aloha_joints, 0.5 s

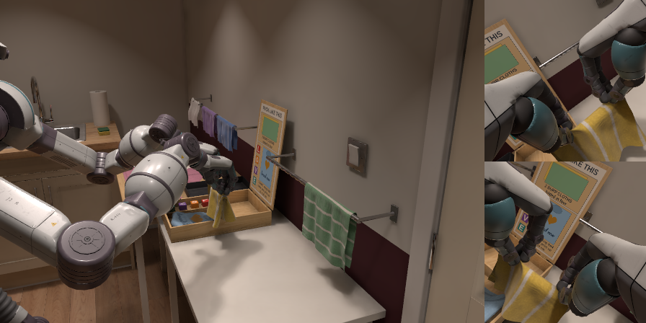R joints 84 27 -62 102 40 -64 42, 790 85 1016, 15 20 -97, 87 43 23, 0, tips 22 54 150, 30 66 154, 6 66 153. L joints 59 38 -28 117 27 -80 41, 764 190 1019, 24 -10 -96, -97 1 -25, 0, tips 21 -48 154, 27 -67 156, 6 -65 153. Torso joints 476. Base. Camera 693 -1215 1543, 12 94 -31, 99 -13 -1
[1.029, 0.661, -0.497, 2.042, 0.473, -1.397, 0.709, 0.00, 0.021, -0.048, 0.154, 0.027, -0.067, 0.156, 0.006, -0.065, 0.153, 1.474, 0.469, -1.082, 1.779, 0.693, -1.126, 0.737, 0.00, 0.022, 0.054, 0.150, 0.030, 0.066, 0.154, 0.006, 0.066, 0.153, 0.476, 0.000, 0.000, 0.000]

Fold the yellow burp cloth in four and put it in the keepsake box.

[0.971, 0.762, -0.440, 2.066, 0.541, -1.337, 0.688, 0.00, 0.025, -0.078, 0.141, 0.029, -0.045, 0.146, 0.006, -0.060, 0.151, 1.479, 0.390, -1.115, 1.775, 0.612, -1.158, 0.800, 0.00, 0.024, 0.071, 0.143, 0.029, 0.050, 0.147, 0.007, 0.060, 0.150, 0.476, 0.000, 0.000, 0.000]
